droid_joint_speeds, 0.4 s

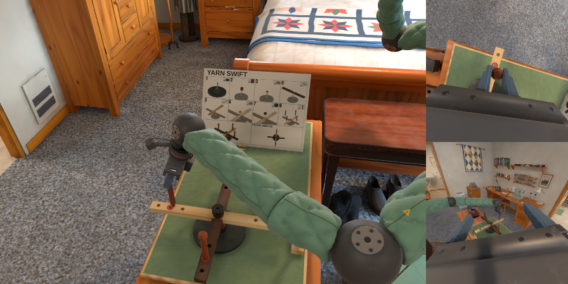R joints 55 35 -21 135 -102 58 -3, 594 -43 668, 37 93 -7, 90 -33 28, 110. L joints 62 60 -62 87 -120 76 46, 901 566 213, 36 14 -92, 37 -93 0, 23. Torso joints 814. Camera 365 1142 964, 42 -66 -62, -86 -50 -6

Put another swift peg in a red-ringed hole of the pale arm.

[0.00, 0.00, 0.00, 0.00, 0.00, 0.00, 0.00, 0.00, -0.02, -0.03, -0.01, -0.07, -0.02, -0.06, -0.04, 0.91, 0.000]
